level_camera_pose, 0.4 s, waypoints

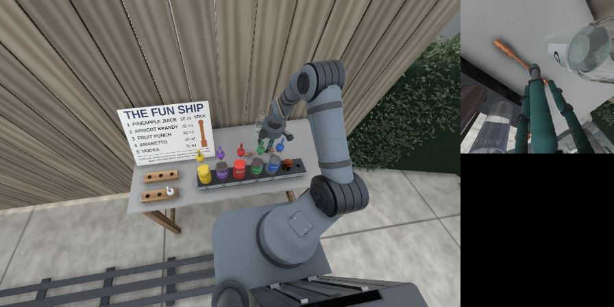R 189 770 550, -3 99 11, -12 -11 99, 52. Camera 839, 0 84 54, 100 0 0
R547692388497599511488489599052

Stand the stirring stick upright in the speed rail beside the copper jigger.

R545696387497599512481487597052
